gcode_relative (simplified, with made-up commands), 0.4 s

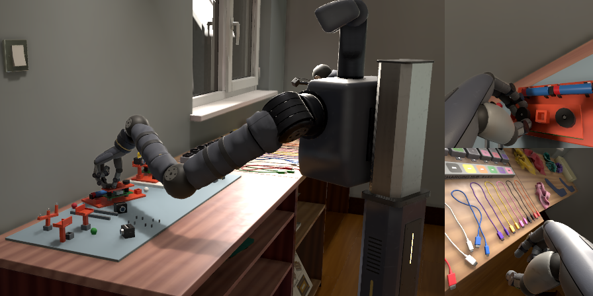R 571 -498 211, -4 -8 -100, 81 -59 1, 13, tips 15 27 124, 15 66 126, 7 44 74, -10 40 66, -22 39 60. L 671 391 72, 0 1 -100, -81 -59 0, 14, tips 17 -33 124, 24 -63 126, 5 -60 124, -10 -40 61, -21 -40 55. Base. Camera -814 1219 551, 73 -65 -21, -66 -75 2

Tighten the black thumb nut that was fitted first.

T1 G91 G1 X0.0 Y0.0 Z0.0 A0.0 B0.0 C0.0 S12.0
T2 G91 G1 X-0.8 Y0.3 Z-0.2 A0.0 B0.0 C-24.8 S0.0
T2 M100 (thumb) -2.2 0.0 -0.2
T2 M100 (index) -0.4 0.9 -0.9
T2 M100 (ring) 0.2 -0.8 -4.0
T2 M100 (little) -0.8 -0.6 -2.6
